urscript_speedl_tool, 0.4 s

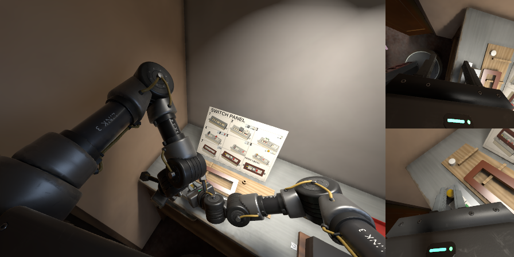R -5 705 326, -40 62 68, 86 0 51, 18. L -121 610 245, -31 94 18, 50 0 87, 64. Base. Camera 794, 0 70 71, 100 0 0

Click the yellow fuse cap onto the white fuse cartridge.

speedl(in_tool([-0.015, -0.004, 0.011, 0.02, -0.01, 0.02]), a=5) # right
rq_move(254) # right
speedl(in_tool([0.000, 0.000, 0.000, 0.00, 0.00, 0.00]), a=5) # left
rq_move(107) # left
set_base([0.000, 0.000, 0.000])
